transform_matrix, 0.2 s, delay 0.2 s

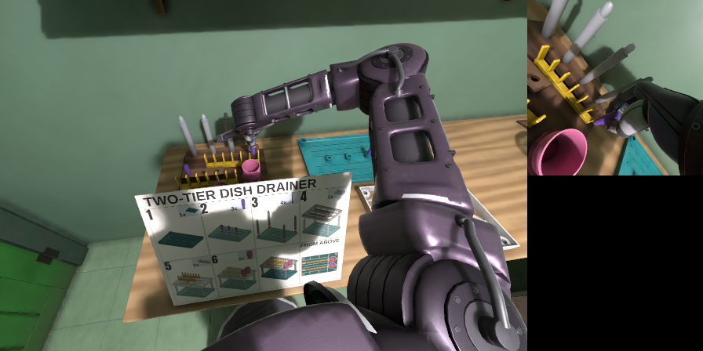R 557 -203 143, -4 -20 -98, 98 -21 1, 7, tips 12 27 104, 22 47 105, 5 46 105, -8 35 47, -18 35 42. Base. Camera 120 -35 565, 56 -27 -78, -43 -90 0
matrix: 0.204 0.978 -0.035 0.557 0.958 -0.207 -0.198 -0.203 -0.201 0.007 -0.979 0.143; gripper: 0.007; thumb: 0.012 0.027 0.104; index: 0.022 0.047 0.105; middle: 0.005 0.046 0.105; ring: -0.008 0.035 0.047; little: -0.018 0.035 0.042
base: 0.000 0.000 0.000

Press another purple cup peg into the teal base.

matrix: 0.393 0.916 -0.083 0.528 0.896 -0.401 -0.191 -0.305 -0.208 0.001 -0.978 0.143; gripper: 0.000; thumb: 0.015 0.044 0.098; index: 0.018 0.036 0.101; middle: 0.005 0.040 0.102; little: -0.018 0.035 0.043
